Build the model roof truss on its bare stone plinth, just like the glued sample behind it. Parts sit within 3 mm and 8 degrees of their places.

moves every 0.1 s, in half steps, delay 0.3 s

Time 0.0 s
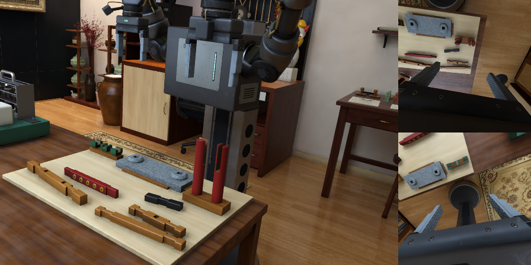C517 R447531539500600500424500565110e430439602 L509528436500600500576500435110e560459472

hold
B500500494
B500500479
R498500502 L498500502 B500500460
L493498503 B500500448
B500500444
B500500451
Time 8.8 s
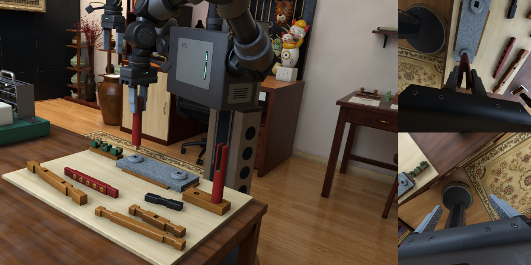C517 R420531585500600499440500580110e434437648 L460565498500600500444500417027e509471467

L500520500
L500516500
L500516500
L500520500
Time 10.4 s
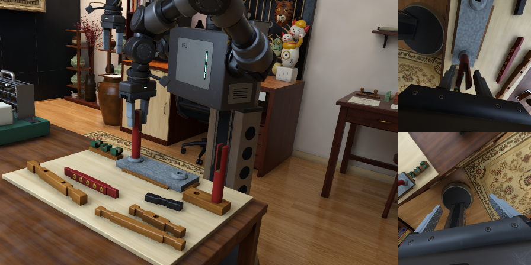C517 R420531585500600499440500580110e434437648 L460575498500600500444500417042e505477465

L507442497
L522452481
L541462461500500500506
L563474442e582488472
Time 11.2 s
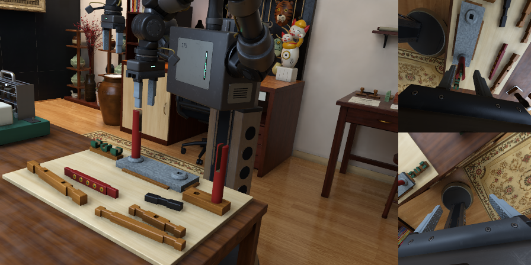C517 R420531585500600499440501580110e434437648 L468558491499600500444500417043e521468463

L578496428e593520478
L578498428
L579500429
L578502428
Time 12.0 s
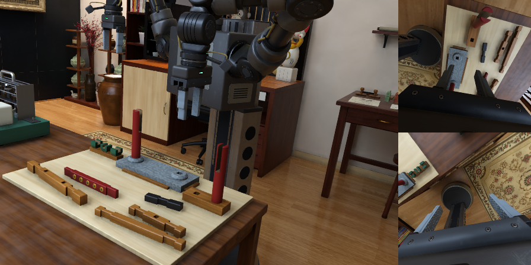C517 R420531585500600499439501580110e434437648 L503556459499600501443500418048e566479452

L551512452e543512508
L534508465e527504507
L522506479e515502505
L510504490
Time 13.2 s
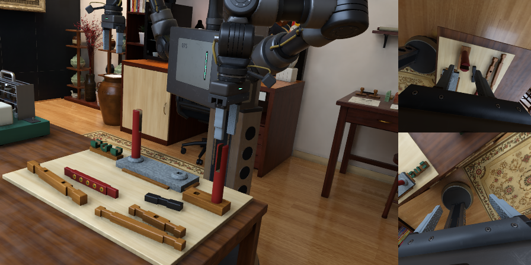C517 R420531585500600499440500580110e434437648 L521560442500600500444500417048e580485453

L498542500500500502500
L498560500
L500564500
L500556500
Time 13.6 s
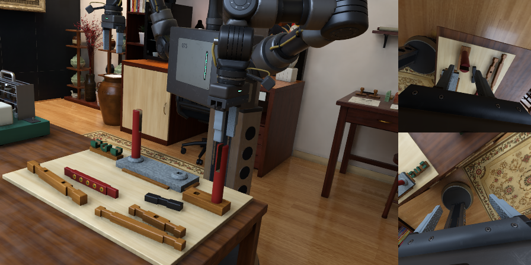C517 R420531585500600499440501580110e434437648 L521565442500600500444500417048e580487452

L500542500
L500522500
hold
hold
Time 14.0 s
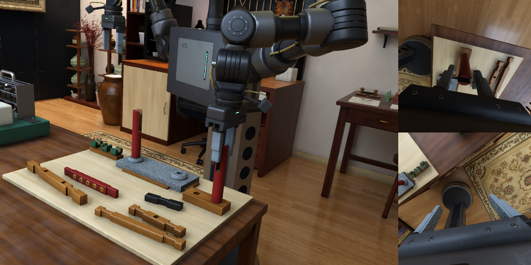C517 R420531585500600499439500580110e434437648 L521575442500600500444500417048e580492450

L500500502500500500460
L500500502500500500460
L500500500500500500460
hold
L500500500500500500467
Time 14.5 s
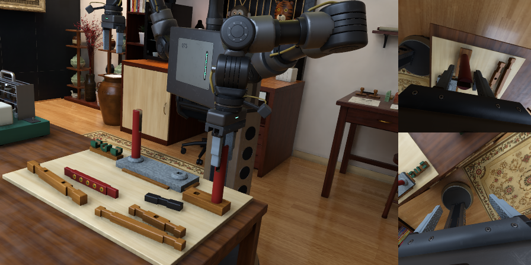C517 R420531585500600499440500580110e434437648 L521577442499600500444500417048e580494449

hold
hold
hold
hold
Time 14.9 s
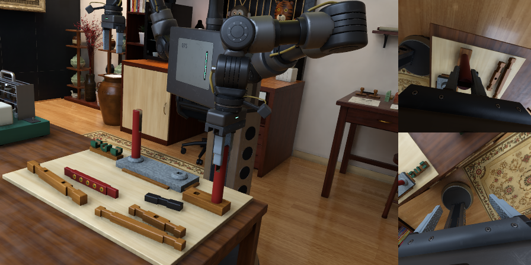C517 R420531585500600499440500580110e434437648 L521577442499600500444500417025e580494449

hold
L500480500
L500460500500502500500
L497454504500514500500
L492460509500526500500
L487468516500534500500
L484476522500538500500
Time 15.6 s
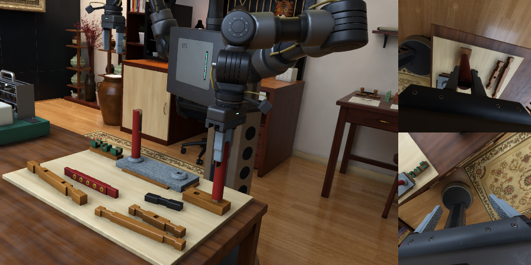C517 R420531585500600499439500580110e434437648 L521572442499600500443499418025e580492450

L481482525500538500500
L479484527500538500500
L479486529500540500500
L476488530500540500500
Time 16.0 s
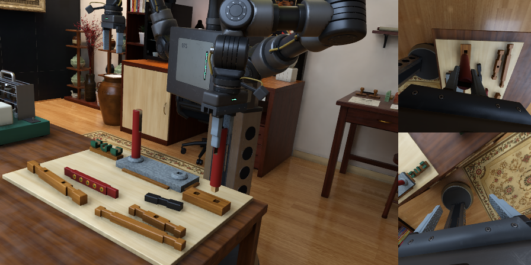C517 R420531585500600499440500580110e434437648 L518566445499600500425499434025e578487451

L476490530502538500500
L477490528502538500500
L479494529500538500500e475476506
L479494529500538500500
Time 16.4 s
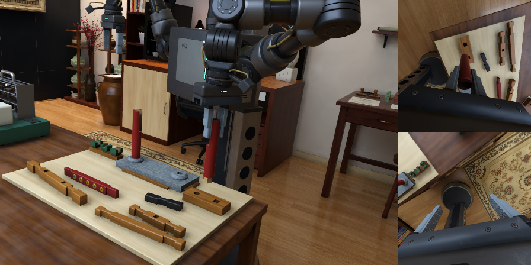C517 R420531585500600499440500580110e434437648 L513564451500600500409500458025e573484452

L476494530500538500500
L476496530500538500500
L476498530500538500500
L477498528502538500500
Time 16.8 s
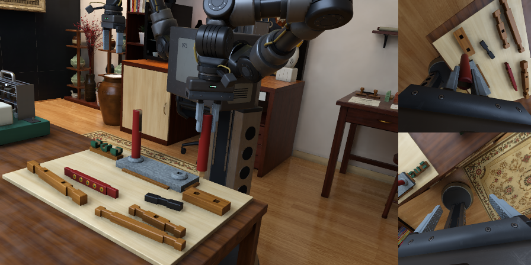C517 R420531585500600499440500580110e434437648 L509562456500600500402500481025e569480452

L476498530502540500500
L476498530500538500500
L478500531500538500500e470484507
L478504531500538500500e470484507
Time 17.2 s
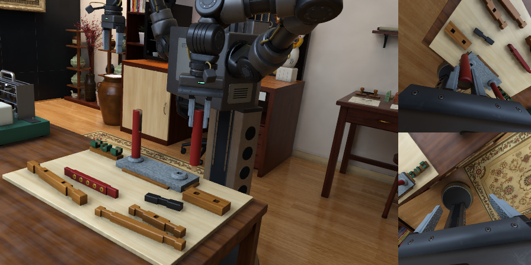C517 R420531585500600499440500580110e434437648 L504562463500600500400500509025e563477453

L477504528502538500500
L477506528502536502500
L482508523500528502500e475510492
L489510518500520500500e477514490
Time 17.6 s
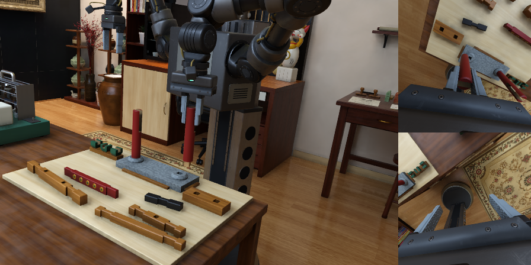C517 R420531585500600499439500580110e434437648 L500562469500600500407500536025e557474454

L494508509e487512492
hold
L500502500
L500502500
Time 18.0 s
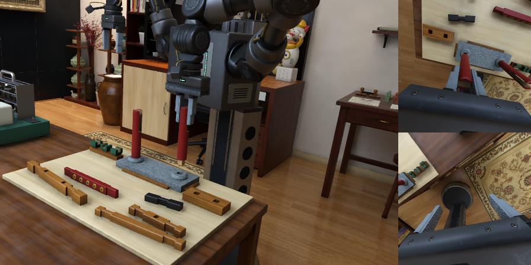C517 R420531585500600499440500580110e434437648 L496564474500600500416500555025e551475453

hold
hold
hold
L500512498
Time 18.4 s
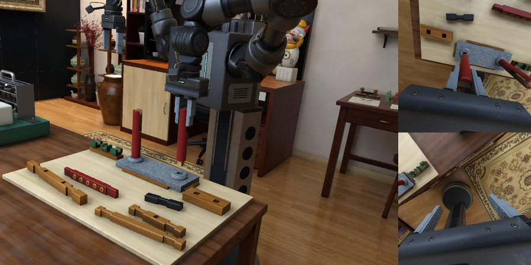C517 R420531585500600499439500580110e434437648 L495565474500600501417500556025e550476452

L500524498
L500528498
L498522500
L498516500
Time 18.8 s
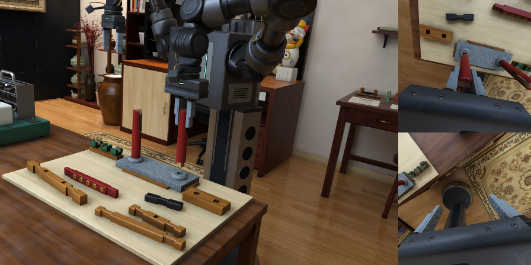C517 R420531585500600499440500580110e434437648 L495567474500600501417500556025e549477452

L500516500
L502520500
L502526500
L500518500
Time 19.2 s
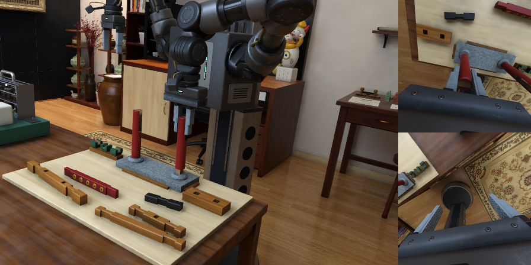C517 R420531585500600499440500580110e434437648 L495571474500600501417500556025e548479451

hold
hold
L500502500500502500517
hold
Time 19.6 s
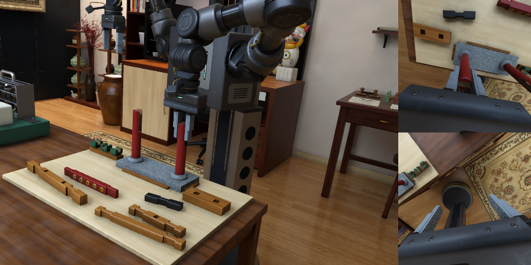C517 R420531585500600499439500580110e434437648 L495575474500600501417500556025e547482449

L500502500500500500500
hold
hold
hold
L500494502
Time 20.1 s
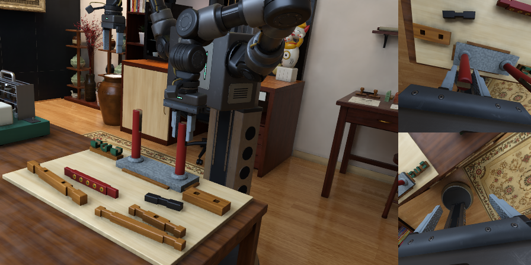C517 R420531585500600499439500580110e434437648 L495575474500600500417500556042e546482449

L500472500
L500448500e522466516
L498436498500504502500e525462521
L497440491500508500500e521468518
L491460470500520500500e513486508
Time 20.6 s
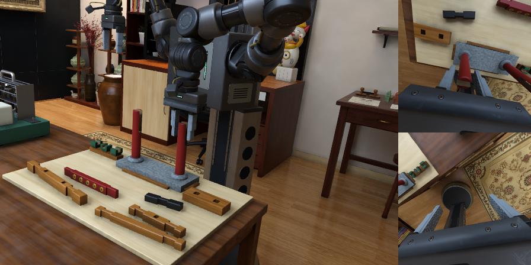C517 R420531585500600499440500580110e434437648 L495573474501600501417500556042e547481450

L483484446500532500489e504500501
L480500431500538500500
L478508427500540500500
L478514429500540500500
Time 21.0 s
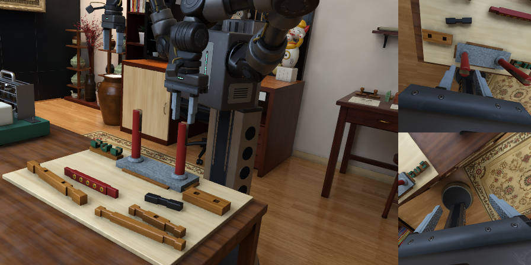C517 R420531585500600499440501580110e434437648 L495561471500600500421500562042e551475453

L480518429498540500500
L480522429498540502500
L480524429498540502500
L480528431498540502500
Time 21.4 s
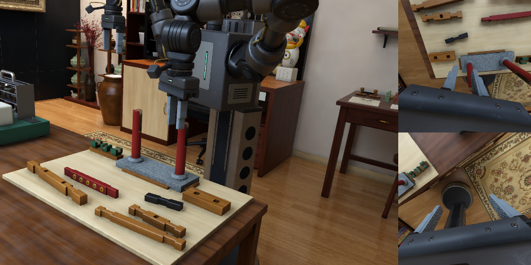C517 R420531585500600499440500580110e434437648 L490563455500600501444499583031e549478451

L479530433498540500500
L479532435500540500500e468528488
L479534435500540500500e468532488
L480538438500540502500e470538487
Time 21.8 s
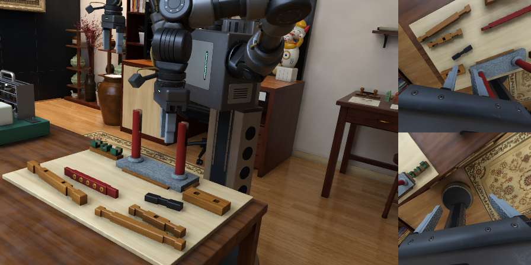C517 R420531585500600499439500580110e434437648 L486567442500600501467499594031e545481450

L482542438498540502500e468538488
L484546442498542502500e465538490
L483550446498540502500e465544490
L484554451500540502500e467548490
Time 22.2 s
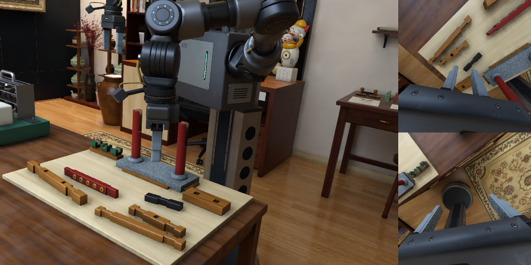C517 R420531585500600499440500580110e434437648 L482574429500600501495499600031e538487448

L486558455500540500500e467556490
L490562466498540500500e471556491
L492562476498536500500e479554492
L497548485500524502500
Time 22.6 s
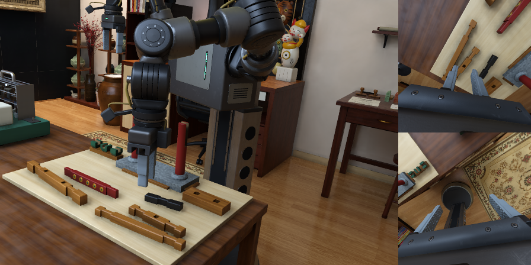C517 R420531585500600499440500580110e434437648 L478586416500600501527499596031e529499445

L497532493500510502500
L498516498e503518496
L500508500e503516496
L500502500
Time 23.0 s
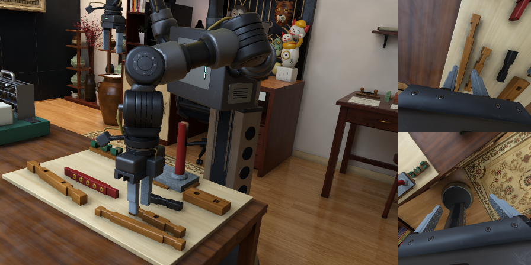C517 R420531585500600499439500580110e434437648 L477597412500600501547499588031e526507444

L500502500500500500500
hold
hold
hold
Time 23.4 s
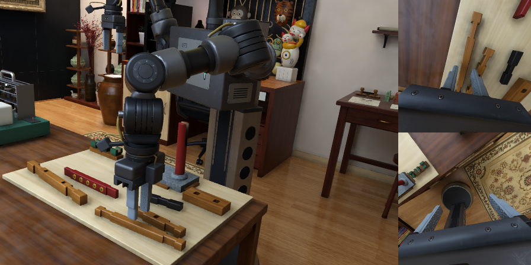C517 R420531585500600499440500580110e434437648 L477599412500600500547500588031e526509444

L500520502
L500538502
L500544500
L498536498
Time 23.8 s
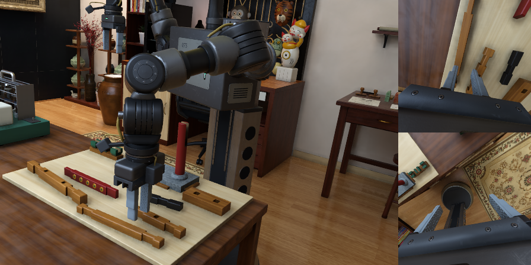C517 R420531585500600499440500580110e434437648 L477599412500600500547500588031e526509444

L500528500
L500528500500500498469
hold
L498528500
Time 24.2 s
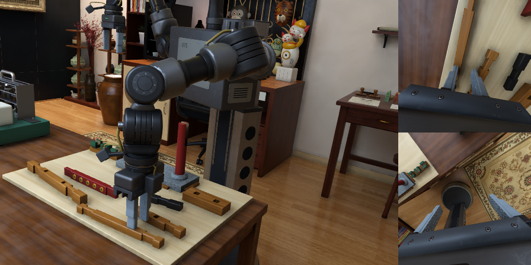C517 R420531586500600499439501580110e434437648 L477604412499600499547501588031e525513443

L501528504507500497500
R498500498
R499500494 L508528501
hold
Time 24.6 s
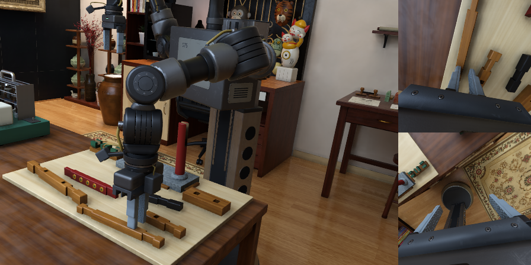C517 R420531586500600499439501580110e434437648 L476604411499600497547503588011e525513443

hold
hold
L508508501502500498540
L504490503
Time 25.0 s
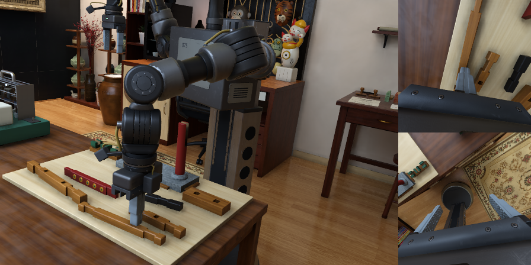C517 R420531586500600499440501580110e434437648 L475604412499600499547502588000e524513443

L481476507502500498500
L457468513
L450476518
L459490515
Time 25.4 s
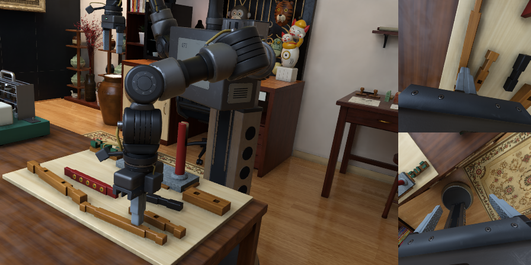C517 R420531585500600499440500580110e434437648 L476604412499600499547501588000e525512443

L477498506
hold
L502498500
L502496502
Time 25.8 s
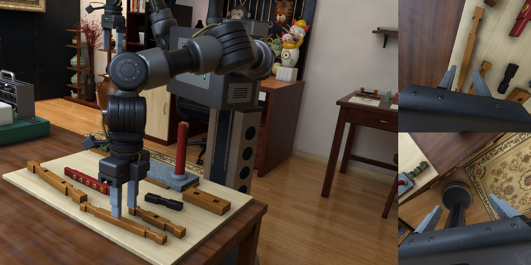C517 R420531585500600499440501580110e434437648 L467599415500600500547500588040e517511446

hold
hold
R500500500
hold
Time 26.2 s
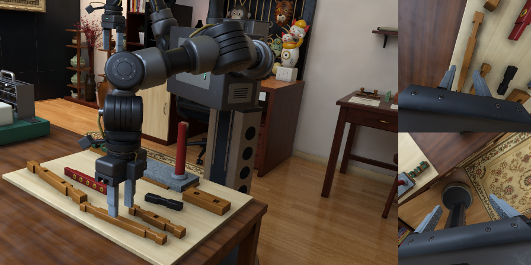C517 R420531585500600499439500580110e434437648 L467599415500600500547500588040e516510446

hold
L500518502
L499538504
L500546502
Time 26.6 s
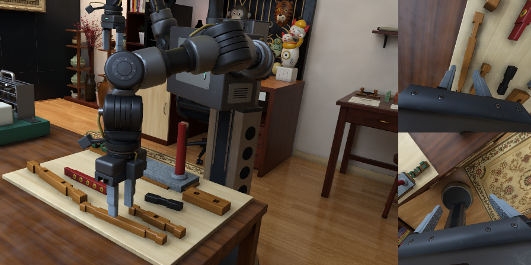C517 R420531585500600499439500580110e434437648 L467599415500600500547500588040e516510446

L500538500
L500522500
hold
hold
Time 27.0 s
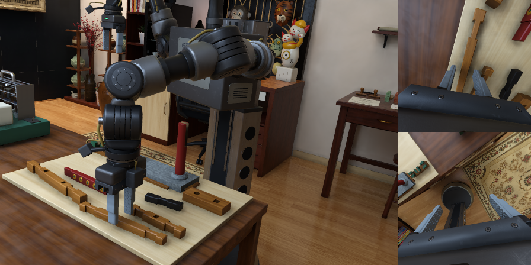C517 R420531585500600499440500580110e434437648 L467605415500600500547500588040e516514446

L500498502500500500460
L500500500
hold
hold
